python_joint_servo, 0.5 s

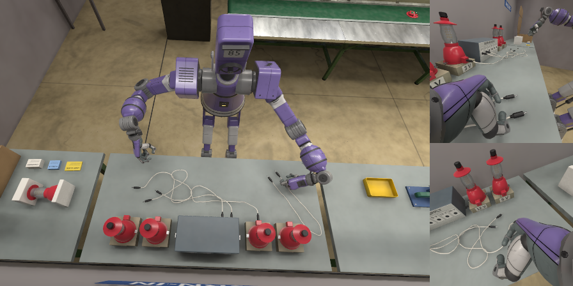R joints -11 52 40 119 77 -80 56, 343 -370 172, -1 69 -72, 74 -48 -47, 11, tips 17 28 106, 17 66 108, 6 43 74, -10 40 66. L joints 47 41 -1 50 81 -105 -63, 392 370 42, -47 -34 -82, -58 81 0, 11, tips 17 -28 106, 17 -66 108, 6 -43 75, -10 -40 66. Torso joints 477. Base. Camera 833 -55 1254, -48 1 -88, -3 100 3
right.servo_j([-0.187, 0.916, 0.690, 2.084, 1.339, -1.393, 0.986])
right.gripper.move(0.011)
right.move_thumb(0.017, 0.028, 0.106)
right.move_index(0.017, 0.066, 0.108)
right.move_middle(0.006, 0.043, 0.074)
right.move_ring(-0.010, 0.040, 0.066)
left.servo_j([0.817, 0.707, -0.021, 0.865, 1.417, -1.837, -1.098])
left.gripper.move(0.011)
left.move_thumb(0.017, -0.028, 0.106)
left.move_index(0.017, -0.066, 0.108)
left.move_middle(0.006, -0.043, 0.075)
left.move_ring(-0.010, -0.040, 0.066)
torso.move(0.477)
base.move(0.000, 0.000, 0.000)

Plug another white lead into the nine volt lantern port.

right.servo_j([-0.187, 0.914, 0.692, 2.081, 1.351, -1.397, 0.975])
right.gripper.move(0.012)
right.move_index(0.017, 0.065, 0.108)
right.move_ring(-0.010, 0.040, 0.065)
left.servo_j([0.786, 0.709, -0.001, 0.889, 1.425, -1.820, -1.085])
left.move_index(0.018, -0.065, 0.107)
